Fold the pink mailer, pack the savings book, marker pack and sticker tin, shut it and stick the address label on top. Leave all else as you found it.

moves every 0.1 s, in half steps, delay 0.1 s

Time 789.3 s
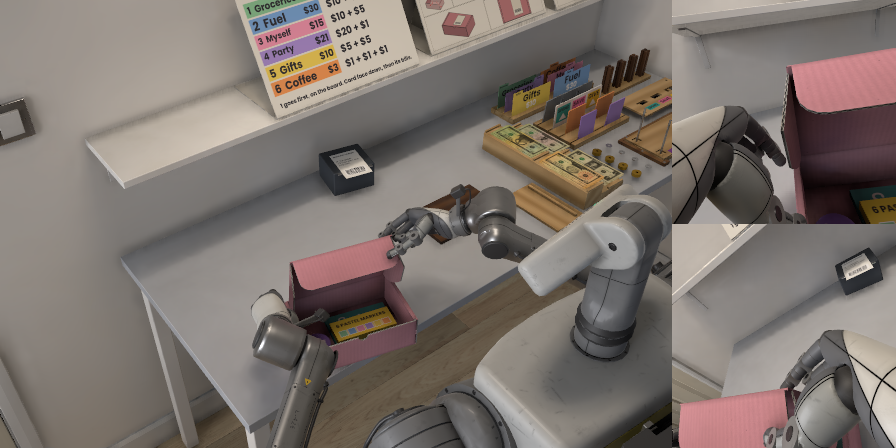C539 R518746535419541458466525590025t514523634i516580636m507547572r489545564e644755502 L468772508526586544557524421036t513485634i516413635m507453580r489457571e462766382

Rt499500500i500499500m500500503r500499503 L500528500498502500500
Rt499500500i500499500m500500503 L500528504500508502500
Rt499500500r500500502 L501526506500514504500
Ri500499500m500500502r500500502 L501526508499518506500t499504501
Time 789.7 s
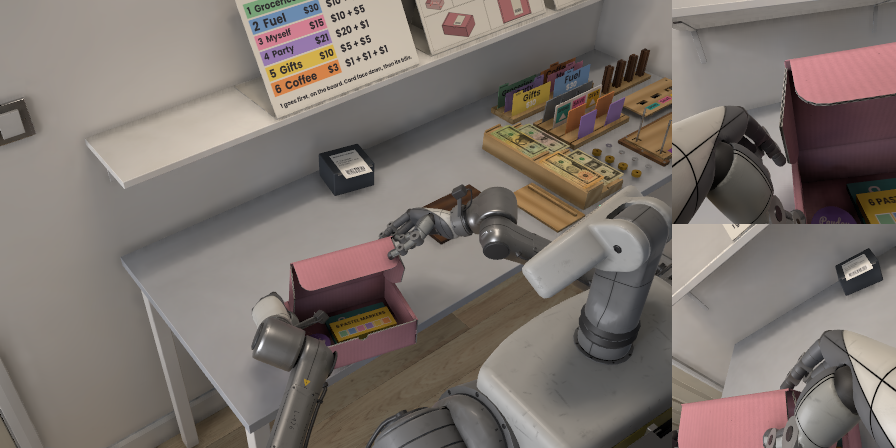C539 R518746534419541458465525590026t514522634i516581636m507547576r489544568e644755502 L469773507528586542553522418033t513482633i516413635m507453580r489457571e459763382

L501526508499518506500
L503526506501518506500t499505501
Rm500500501r500500501 L503526506503516506500
L502526504503510506500t499506501
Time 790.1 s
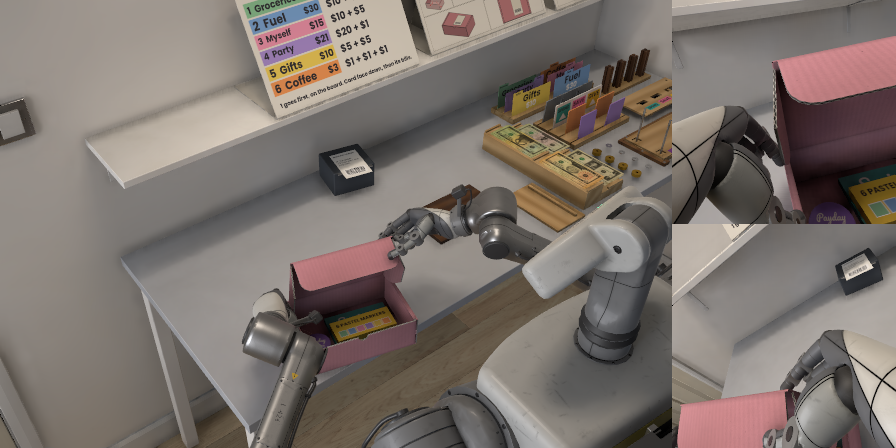C539 R518746535419541458465525590026t514521635i516580636m507547578r489544569e644755503 L469773508531588537542522412033t513483633i516413635m507453580r489457571e453758383

Lt499506501
Lt499507501
L500526502504500502500
R498500498
R503504486506502497500m500500501 Lt498508501i500499500
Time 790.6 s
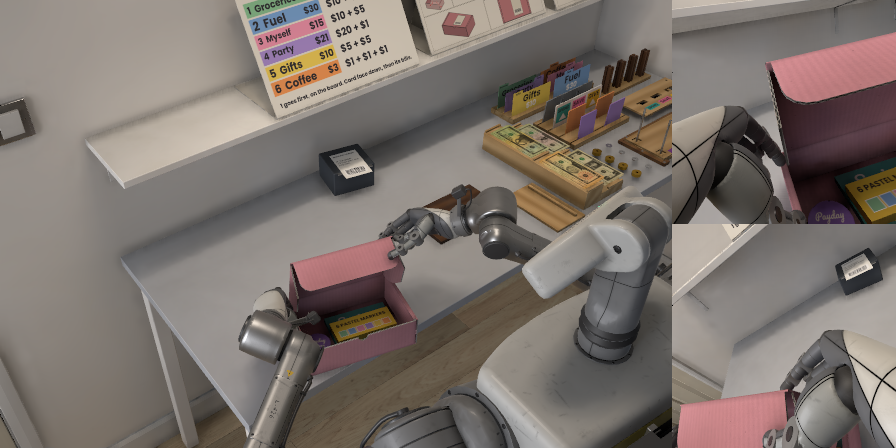C539 R518746535419541458466525590027t514521635i516580636m507547578r489544570e644755503 L470773508532588535539522410034t513483633i516414635m507453580r489457571e452757383

R511506473515504491500e507510489
R511508467519502488500e509504493
R509510469522500484500i500499500
R504512474524498482500
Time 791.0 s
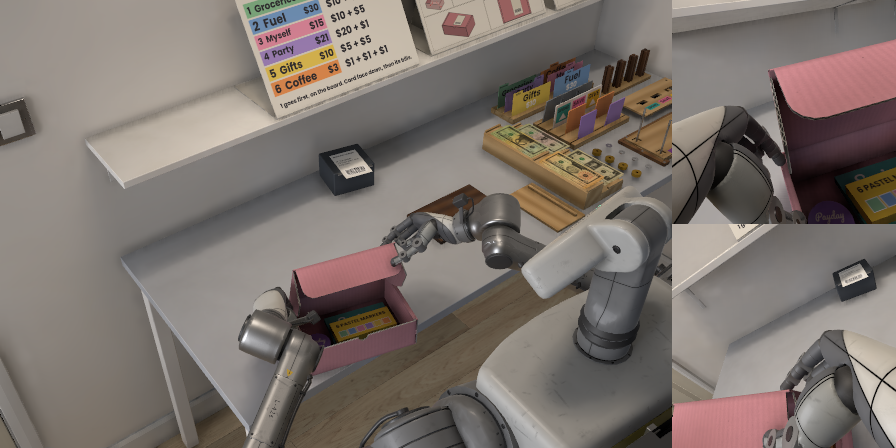C539 R520748530422551464469518593027t514521635i516582636m507547579r489544570e645756501 L470773508532588535539522410034t513483633i516413635m507453580r489457571e452757383

R504514476526498480500 Lt498508501
R504514476528498482500 L498526500504498502500
R504516476528500482500 L498526500504494502500
R502516478528500482500 L498526500504494502500t498509501
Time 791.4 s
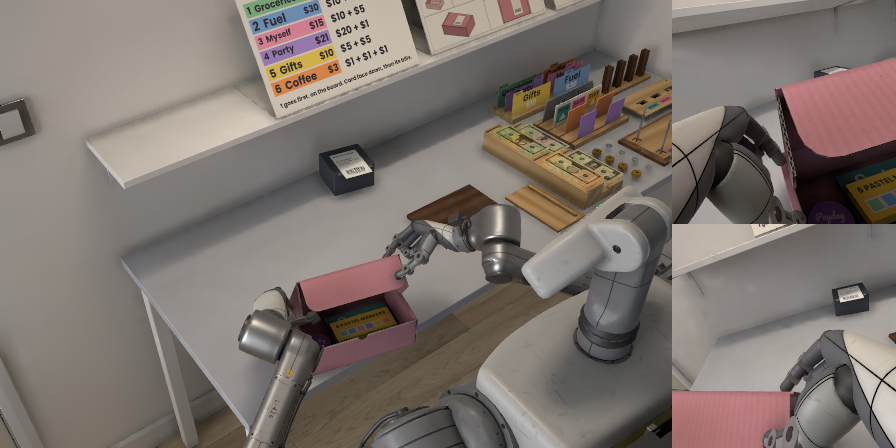C539 R522752524431568477470501595027t514521635i517582636m507547579r489544570e643757501 L469773508531588536540522411034t513483634i516413635m507453580r489457571e453758383

R502514480526500484500 L498526500504494502500
R501510488515498489500
hold
R500502500500500500500
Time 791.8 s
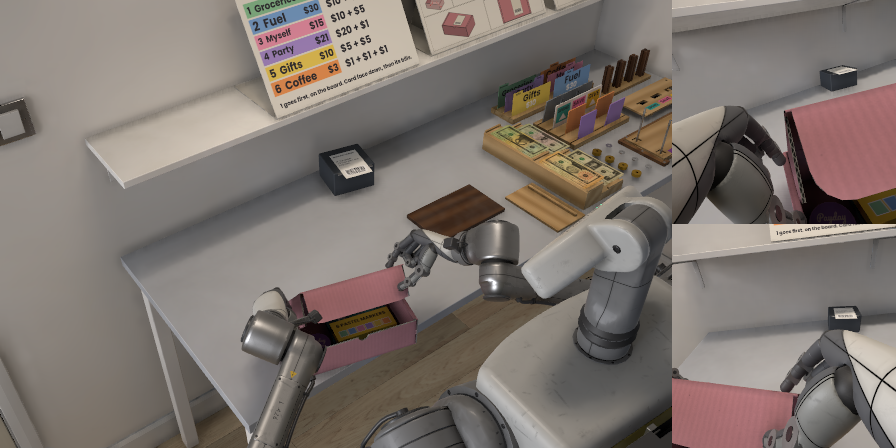C539 R522754522436576485469492595028t514521635i517582636m507547579r489544570e642757501 L469773508530588537542522412034t513483634i516413635m507453580r489457571e454759383

Lt498510500
hold
R498502498504500498500
R501512490516502495500
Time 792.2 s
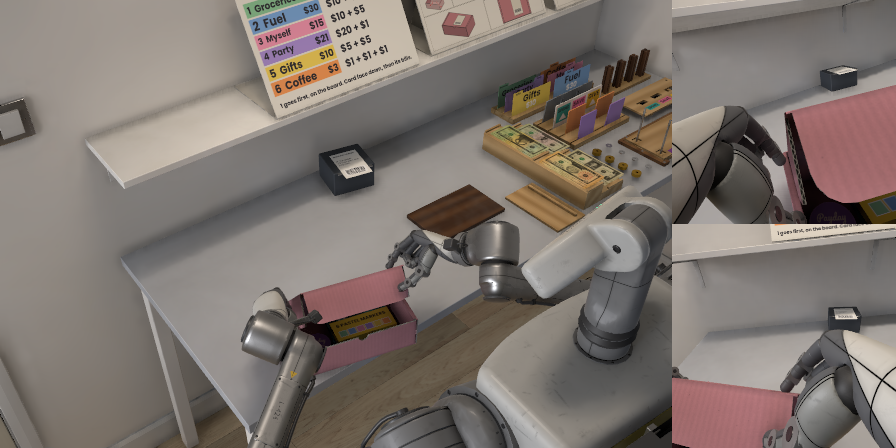C539 R522754522436575486469492595028t514521635i517582636m507547579r489544570e642758500 L469773508530588537543522412035t513484633i516413635m507453580r489457571e454759383

R504520482529502495500
R504524480535504495500
R502524480536504497500e503528466
R502526482536506497500e505528462
